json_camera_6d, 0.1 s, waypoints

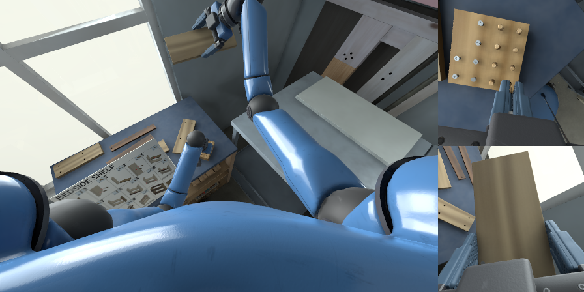R -67 -400 558, -72 11 69, -31 -93 -17, 90. L -73 27 814, 9 24 97, 95 27 -15, 6. Base. Head -2 62. Camera 1677, 0 -47 -88
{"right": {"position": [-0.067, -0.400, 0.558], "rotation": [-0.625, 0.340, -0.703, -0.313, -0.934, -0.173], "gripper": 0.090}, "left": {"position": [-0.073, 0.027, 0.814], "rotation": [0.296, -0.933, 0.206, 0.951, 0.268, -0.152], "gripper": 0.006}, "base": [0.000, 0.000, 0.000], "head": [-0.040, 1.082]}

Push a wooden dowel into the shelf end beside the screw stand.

{"right": {"position": [-0.067, -0.400, 0.557], "rotation": [-0.626, 0.335, -0.704, -0.311, -0.935, -0.169], "gripper": 0.080}, "left": {"position": [-0.091, -0.023, 0.824], "rotation": [0.213, -0.971, 0.105, 0.972, 0.201, -0.118], "gripper": 0.000}, "base": [0.000, 0.000, 0.000], "head": [-0.033, 1.079]}
